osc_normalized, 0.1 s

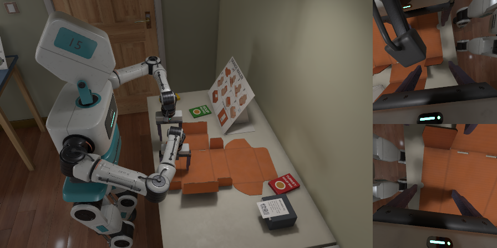R 395 -1 25, -6 7 -100, 100 3 -6, 116. L 377 140 101, 0 -1 -100, -100 -3 0, 90. Base. Camera 446 -921 1156, 1 74 -67, 100 -3 -2

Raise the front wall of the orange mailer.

[-0.001, -0.009, -0.010, 0.000, 0.000, 0.000, -0.81, 0.002, -0.009, -0.073, 0.000, 0.000, 0.000, -0.40, 0.000, 0.000, 0.000]
